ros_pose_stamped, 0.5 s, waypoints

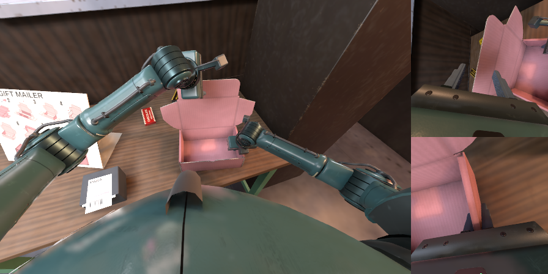R 491 -182 799, 37 -1 -93, 0 -100 1, 9. L 552 -35 1099, 73 -31 -61, -64 1 -77, 62. Base. Head -5 52. Camera 101 -6 1386, 62 -6 -78, -9 -100 0
right_pose: {position: {x: 0.4908, y: -0.1821, z: 0.7988}, orientation: {x: 0.982, y: 0.000, z: 0.189, w: 0.003}}
right_gripper: {position: 0.0094}
left_pose: {position: {x: 0.5523, y: -0.0354, z: 1.0989}, orientation: {x: -0.581, y: 0.684, z: -0.395, w: 0.195}}
left_gripper: {position: 0.0619}
base: {forward: 0.0000, left: 0.0000, turn_left: 0.000}
head: {pan: -0.092, tilt: 0.902}

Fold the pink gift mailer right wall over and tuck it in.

right_pose: {position: {x: 0.4896, y: -0.1820, z: 0.7798}, orientation: {x: 0.980, y: 0.000, z: 0.197, w: 0.004}}
right_gripper: {position: 0.0000}
left_pose: {position: {x: 0.5872, y: -0.0503, z: 1.0696}, orientation: {x: -0.579, y: 0.684, z: -0.398, w: 0.198}}
left_gripper: {position: 0.0220}
base: {forward: 0.0000, left: -0.0001, turn_left: 0.000}
